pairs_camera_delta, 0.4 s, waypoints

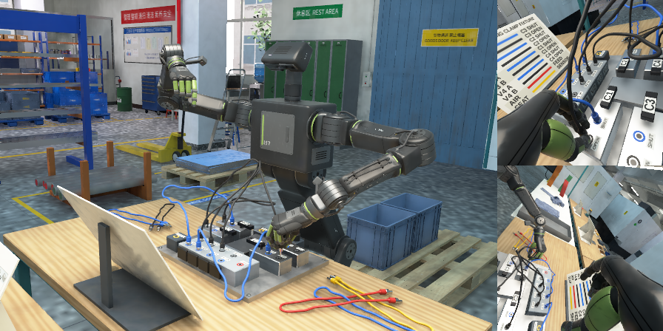R -190 -196 1477, 8 100 -1, 40 -4 -91, 48, tips 15 3 124, 15 90 125, 6 43 74, -10 40 66, -21 39 60. L 92 224 1301, -13 86 50, 99 11 8, 6, tips 15 -35 123, 24 -55 125, 6 -58 125, -10 -43 56, -22 -42 51. Base. Camera 612, 3 -97 -23

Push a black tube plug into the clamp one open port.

R: position x=+0 y=+0 z=+0 grip=+1 thumb thumb_x=+0 thumb_y=+0 thumb_z=+0 index index_x=+0 index_y=-1 index_z=+0 middle middle_x=+0 middle_y=+0 middle_z=+0 ring ring_x=+0 ring_y=+0 ring_z=+0 little little_x=+0 little_y=+0 little_z=+0 | L: position x=-3 y=+8 z=+3 rotation rx=+0.7 ry=-0.3 rz=+1.3 grip=-6 thumb thumb_x=+2 thumb_y=-9 thumb_z=-2 index index_x=-1 index_y=+4 index_z=-2 middle middle_x=-1 middle_y=+5 middle_z=-2 ring ring_x=+0 ring_y=+0 ring_z=+0 little little_x=+1 little_y=+0 little_z=+0 | base forward=+0 left=+0 turn_left=+0.0
